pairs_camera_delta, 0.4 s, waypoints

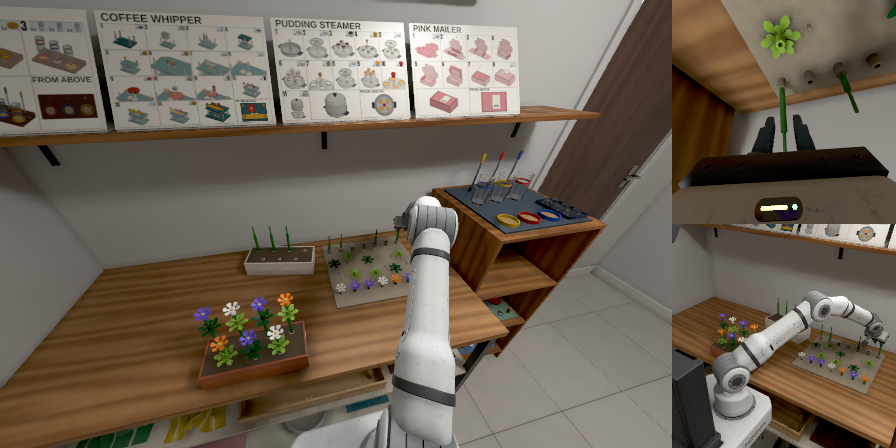R 317 22 1080, 1 31 95, -100 0 2, 26. Base. Camera 765, 0 -83 -56

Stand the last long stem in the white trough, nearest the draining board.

position x=+3 y=-12 z=+47 rotation rx=+0.3 ry=+0.5 rz=+0.2 | base forward=+0 left=+0 turn_left=+0.0
